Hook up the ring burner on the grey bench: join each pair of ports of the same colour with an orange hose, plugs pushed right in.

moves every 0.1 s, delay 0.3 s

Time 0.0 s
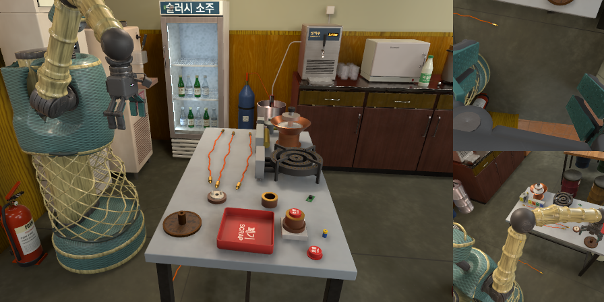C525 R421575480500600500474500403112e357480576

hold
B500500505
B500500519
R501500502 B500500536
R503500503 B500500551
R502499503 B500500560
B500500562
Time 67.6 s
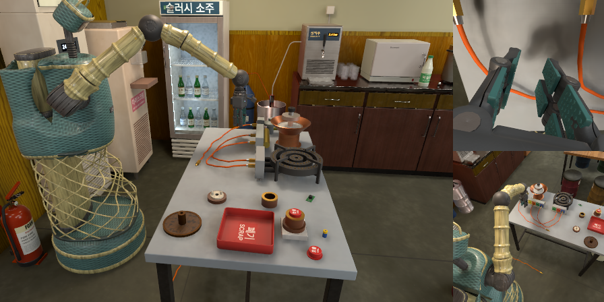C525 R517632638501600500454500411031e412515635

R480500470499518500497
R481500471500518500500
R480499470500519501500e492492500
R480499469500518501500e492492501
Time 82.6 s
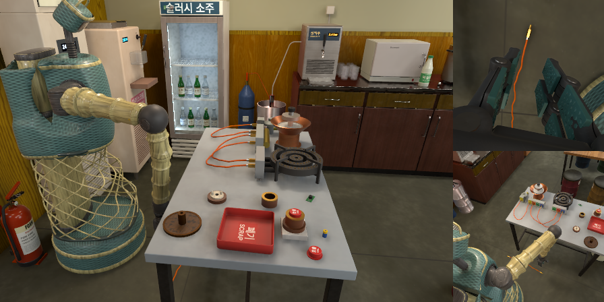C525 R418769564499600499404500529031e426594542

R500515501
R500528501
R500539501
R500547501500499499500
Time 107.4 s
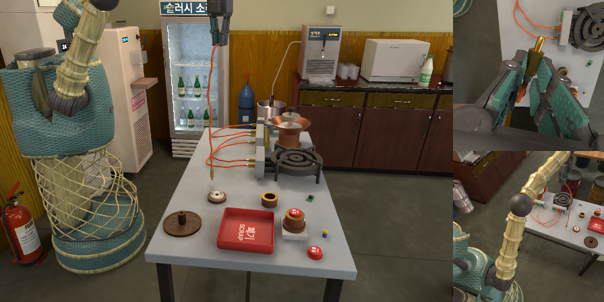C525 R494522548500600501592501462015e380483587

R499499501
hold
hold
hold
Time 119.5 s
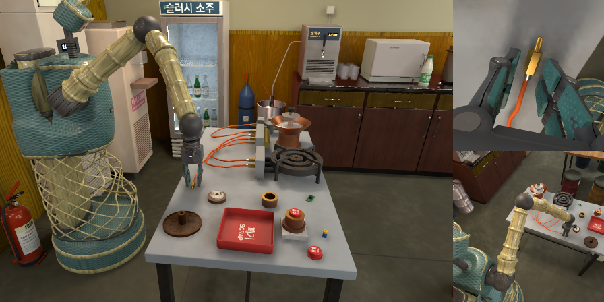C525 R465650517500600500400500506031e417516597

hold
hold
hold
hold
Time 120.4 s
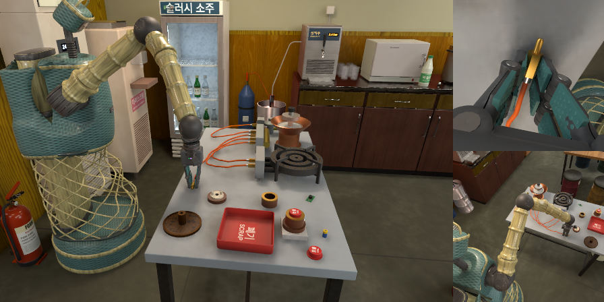C525 R465651517500600500400500506015e417516597

R503460504500489500500
R507468508500484500500
R513479512500481500500
R517488517500481501500
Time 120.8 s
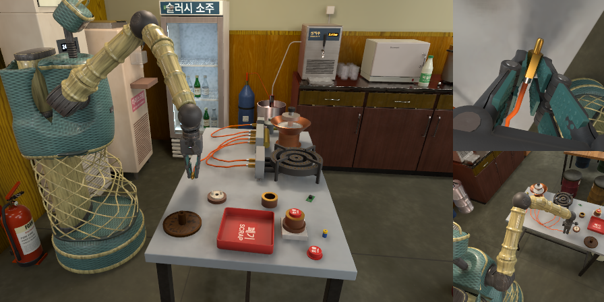C525 R465636518500600499400500497015e412509600

R519493519500481500500
R520496520500481500500e499500504
R520498519500481500500e501501504
R520501520500481500500e501501502
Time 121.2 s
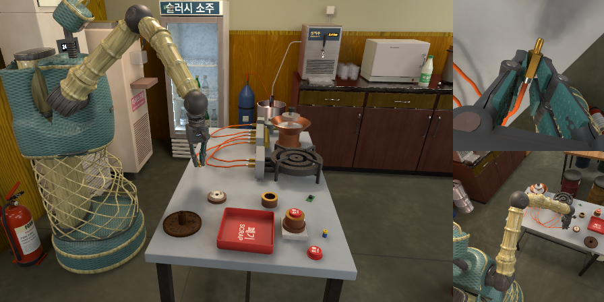C525 R471630523500600499404500472015e409505602

R520501520501481499500e501501500
R519501520501481499500e501502499
R520501520500481500500e502502498
R520502520500481500500
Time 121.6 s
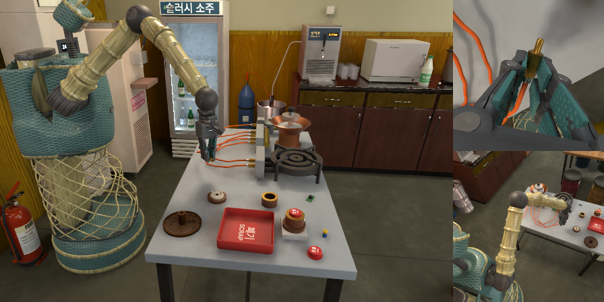C525 R481629531500600499416500445015e409505603

R520502520500481499500
R520501520500481499500
R520501520500482500500
R520502520500482500500
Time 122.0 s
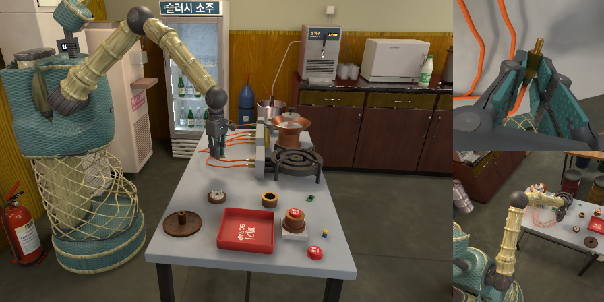C525 R491631541500600500439500421015e410507603

R520503520501481500500
R520503519501481500500
R523504521500482499500
R527507524500483499500e511514505
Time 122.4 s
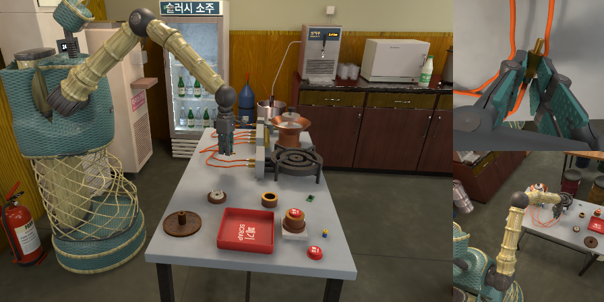C525 R500631550500600500463500407015e412509602

R526514522500489500500e516521506
R523521517500496500500
R517520508
R510513502
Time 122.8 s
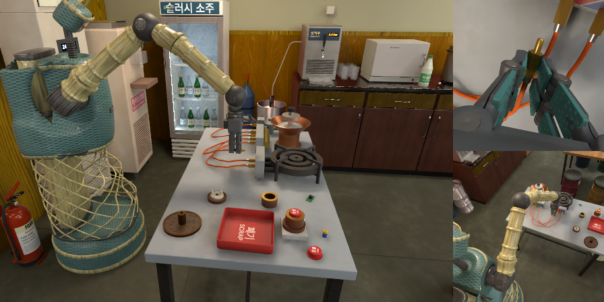C525 R511635559500600500486500401015e417516603

R504505500
hold
hold
R499500500
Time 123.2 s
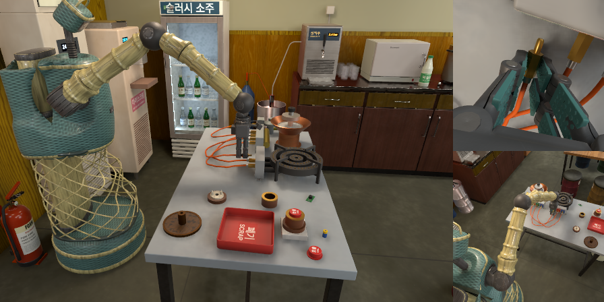C525 R516641560500600500487500401015e421522602

R500500500
R503500502
R507500503500499500500
R508500502
R507499500
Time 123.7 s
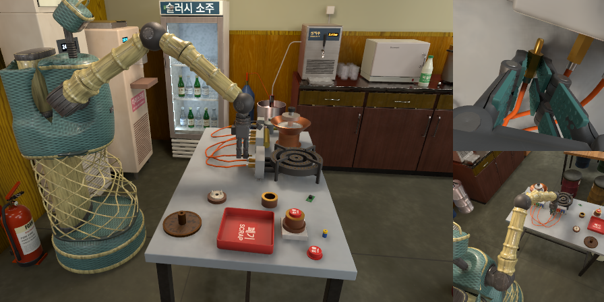C525 R517642560501600500486500401015e421522602

R507499499
R508499499
R509500500
R510499499
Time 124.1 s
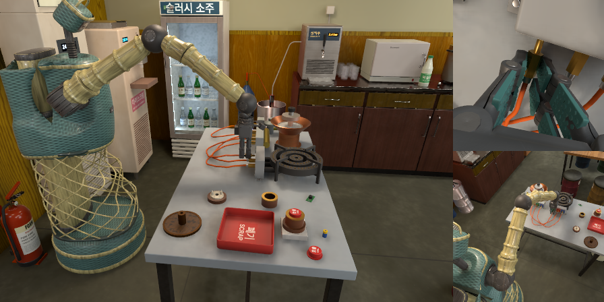C525 R520642561501600500487500401015e423524602

R512498499500500498500
R513499499
R513499499499501497500
R514499498
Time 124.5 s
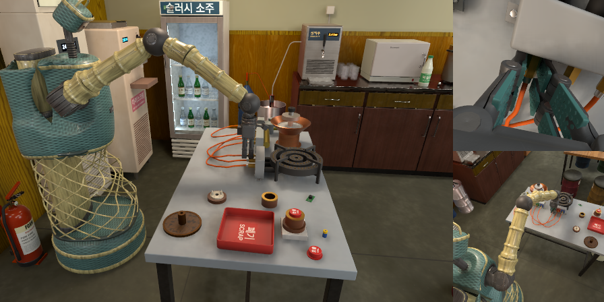C525 R523642560500600500488500401015e425527601

hold
R511499498
hold
hold
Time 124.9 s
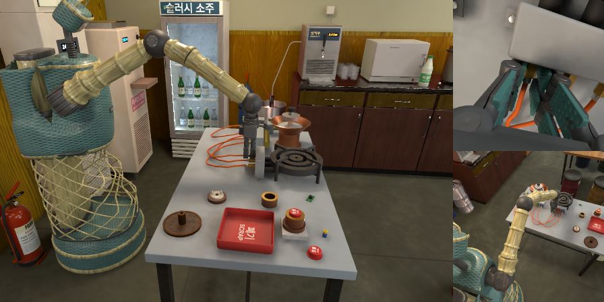C525 R524642560499600500487500401015e426530600

R506499499500500497500
R501499500500500498500
R498499500
R496499501
hold
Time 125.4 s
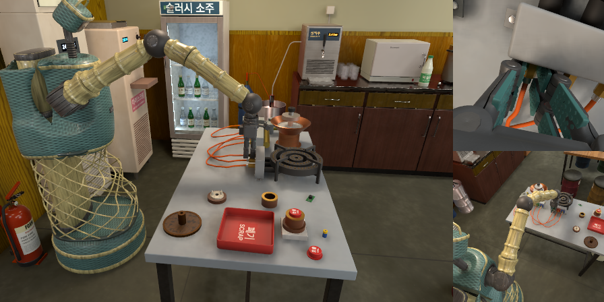C525 R524642560499600500487500401015e426529600

hold
R497499501500500500519
hold
hold
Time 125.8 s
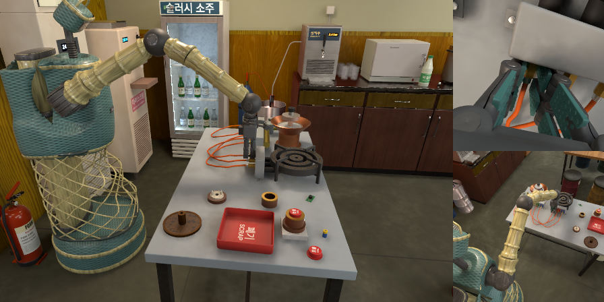C525 R524642560500600500487500401015e425528600

R499499501
hold
R499494500
R497487500
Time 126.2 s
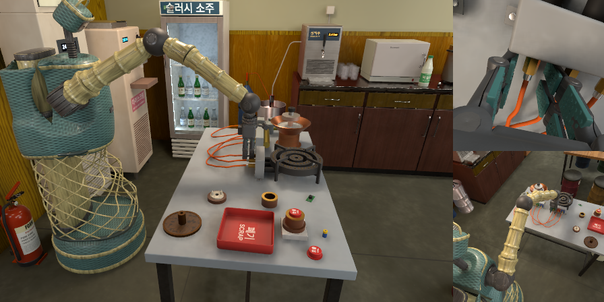C525 R523642560500600500487500401034e425527600

R493477501
R488469502e487478507
R482463503e481472509
R477461503500500500520e477468509
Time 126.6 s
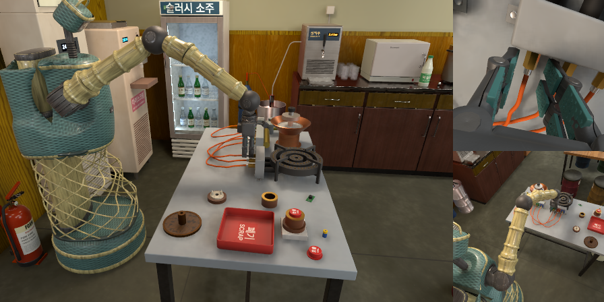C525 R522638560500600500487500401034e423526601

R472461502
R470462503500500500540
R472467504500500501529
R476472503500500501540
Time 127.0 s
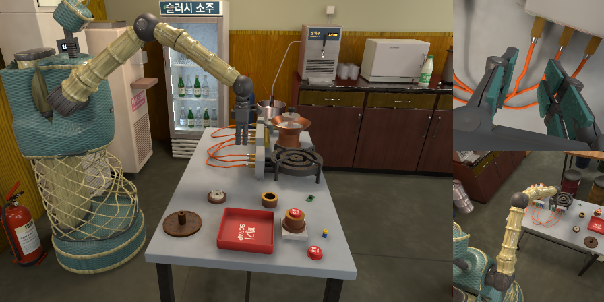C525 R512620562501600500487500401054e412510605

R483481501500500501529
R490488501
R496495501
hold
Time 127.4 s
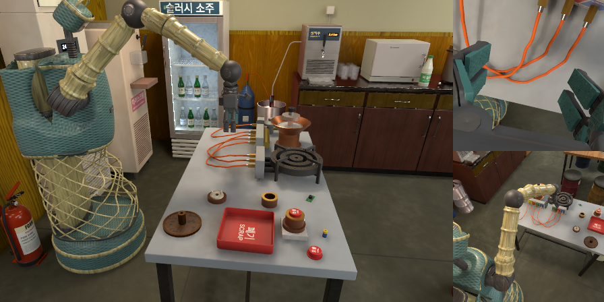C525 R502608563501600500487500401112e402499608

hold
hold
hold
hold
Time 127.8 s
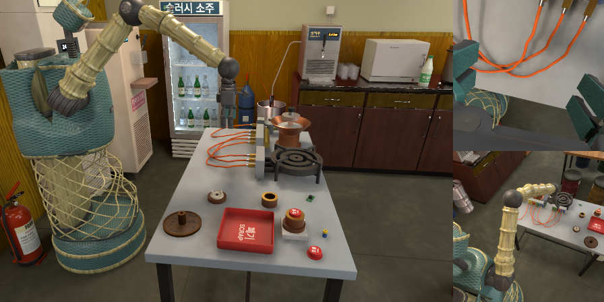C525 R501607563501600500487500401112e401498608

hold
hold
hold
hold
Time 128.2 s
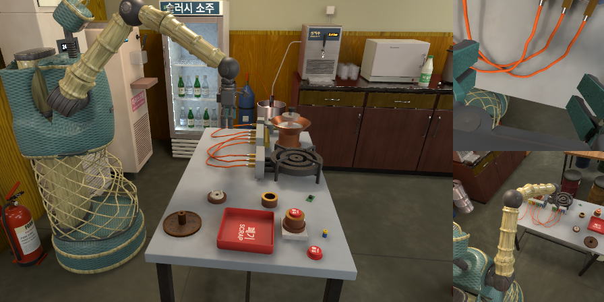C525 R501607563500600500487500401112e401498608

hold
hold
hold
hold
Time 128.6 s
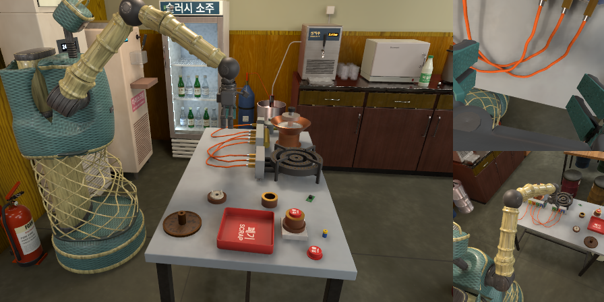C525 R501607563500600500487500401112e401498608

done
